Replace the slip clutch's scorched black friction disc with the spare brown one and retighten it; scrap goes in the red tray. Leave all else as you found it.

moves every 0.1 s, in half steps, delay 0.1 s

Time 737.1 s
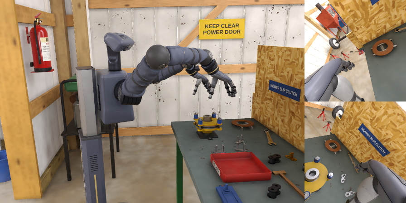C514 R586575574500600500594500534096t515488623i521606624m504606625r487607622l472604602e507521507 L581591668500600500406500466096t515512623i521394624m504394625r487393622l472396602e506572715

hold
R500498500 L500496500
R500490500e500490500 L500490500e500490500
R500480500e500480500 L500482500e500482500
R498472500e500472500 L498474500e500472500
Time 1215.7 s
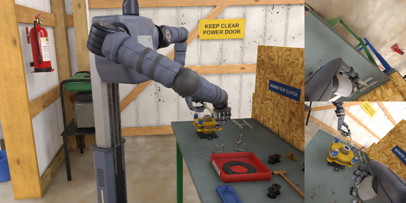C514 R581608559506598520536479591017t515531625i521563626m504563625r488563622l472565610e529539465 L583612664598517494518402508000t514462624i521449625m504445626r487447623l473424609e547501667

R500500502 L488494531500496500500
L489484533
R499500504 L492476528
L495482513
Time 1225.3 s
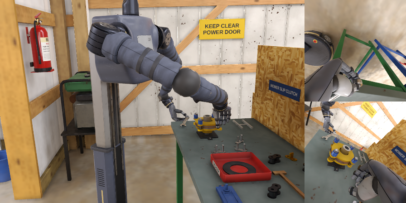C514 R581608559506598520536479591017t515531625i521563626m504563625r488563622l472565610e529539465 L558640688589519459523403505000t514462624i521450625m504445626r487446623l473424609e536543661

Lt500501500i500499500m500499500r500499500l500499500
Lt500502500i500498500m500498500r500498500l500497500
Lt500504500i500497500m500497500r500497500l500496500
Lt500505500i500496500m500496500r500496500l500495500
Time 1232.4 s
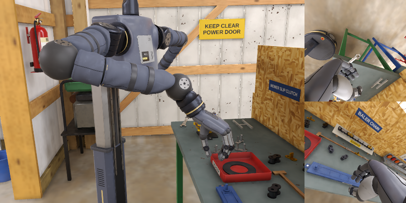C514 R545585428499600500598501480017t515531625i521563626m504563625r488563622l472565610e446514412 L551599691589519458523403505024t515473624i521434625m504434625r487433622l472431610e545507667

R491498498 L498498498 B484501445
B482501437
R496500499 B481501436
L502500500 B482501440
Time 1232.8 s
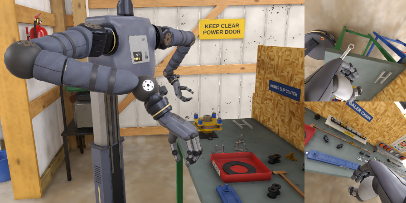C514 R522584422499600500594501467017t515531625i521563626m504563625r488563622l472565610e419514421 L564599682582519446524403502024t515473624i521434625m504434625r487433622l472431610e557507657

B484501449
L502502502 B488501462
B494500479
R504500499 L500500500
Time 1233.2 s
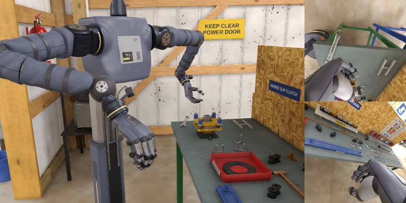C514 R491584418499600501587501450017t515531625i521563626m504563625r488563622l472565610e392514434 L580599666571519432523403497024t515473624i521434625m504434625r487433622l472431610e567507646

R508502498 L500500500
hold
hold
hold
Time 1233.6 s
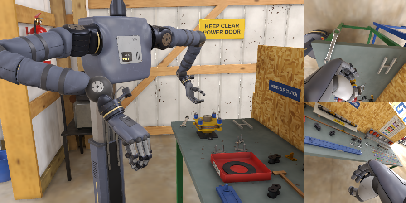C514 R490585418499600501586501449017t515531625i521563626m504563625r488563622l472565610e391514435 L581599665570519432524403497024t515473624i521434625m504434625r487433622l472431610e568507645

hold
hold
hold
hold
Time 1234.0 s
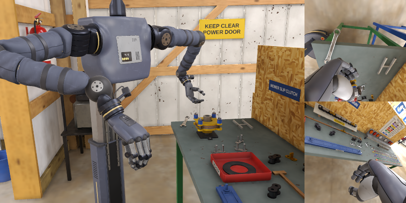C514 R489584418499600501586501449017t515531625i521563626m504563625r488563622l472565610e391514435 L580599666570519432523403497024t515473624i521434625m504434625r487433622l472431610e568507645

hold
Lt500501500i499498500
Lt500508501i499490502m500508495r500504498l501501499
Lt500522502i497476502m501520478r501518486l503512495
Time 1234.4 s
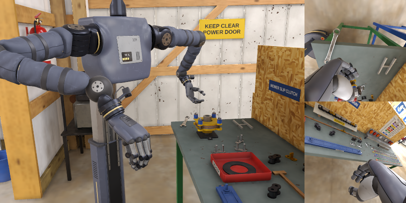C514 R490584418499600501586501449017t515531625i521563626m504563625r488563622l472565610e391514435 L581599665570519432523403497025t515473624i521433625m504434625r487433622l472431610e568507645

Lt500530500i495469499m502522462r502527467l506525482
Lt500530498i495472497m501513459r502521456l506528464
Lt500520497i498483497m501502475r502510463l504518459
Li498493498m501500487r501501481l501506472
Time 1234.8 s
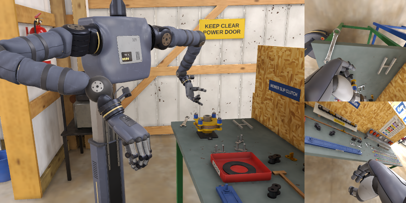C514 R490584418499600501586501449017t515531625i521563626m504563625r488563622l472565610e391514435 L581599665570519432523403497051t515497626i518406627m505456595r489457598l477451598e568507645

Ll500499486
Li499500500m500501497r500500498l500499496
L500490500r500499495l500499497
L500468500r500499496
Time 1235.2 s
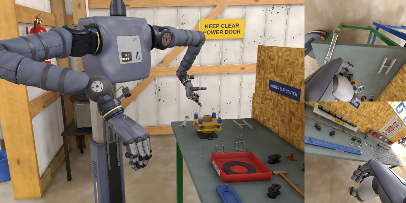C514 R490584418499600501586501449017t515531625i521563626m504563625r488563622l472565610e391514435 L581599666570519432523403497070t515512623i515397625m506457575r490461570l479461561e568507645

L500442500r500500498
L500422500r500500499
L500420500
L500434498
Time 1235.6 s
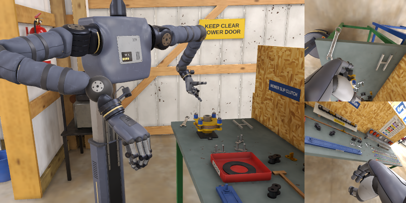C514 R490584418499600501586501449017t515531625i521563626m504563625r488563622l472565610e391514435 L581587666571519432524403497071t515512623i515395624m506457575r490460567l479461560e569497643

L500458500
L500482502
L500496502
hold
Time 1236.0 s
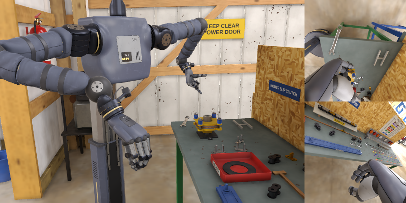C514 R490585418499600501586501449017t515531625i521563626m504563625r488563622l472565610e391514435 L581577665570519432524403497071t515512623i515395624m506457575r490460566l479461560e570490641

hold
hold
hold
L502500498
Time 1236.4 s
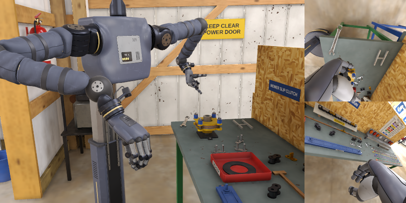C514 R490584418499600501586501449017t515531625i521563626m504563625r488563622l472565610e391514435 L581577666570519432523403497071t515512623i515395624m506457575r490460566l479461560e570490642

hold
hold
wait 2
L502500498500500498500
L507502494499498496500
